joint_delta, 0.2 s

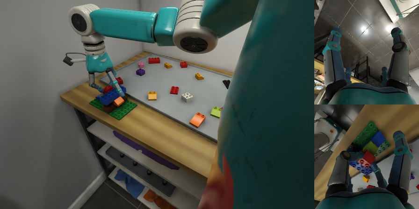R joints 37 33 -23 67 43 -93 108, 517 -359 74, -1 0 -100, -3 -100 0, 25, tips 0 -17 122, 76 0 121, 0 21 122, -80 0 120. L joints -55 49 40 137 -113 93 -88, 99 518 185, 0 0 -100, 0 -100 0, 126, tips 0 73 123, 73 0 123, 0 -73 123, -73 0 123. Torso joints 591. Base. Head -58 40. Camera 121 -72 375, 41 -65 -64, -85 -53 0

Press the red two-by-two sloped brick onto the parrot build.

R498498499497498505499485t500521486i500500500m500468479r496500497 B500500500
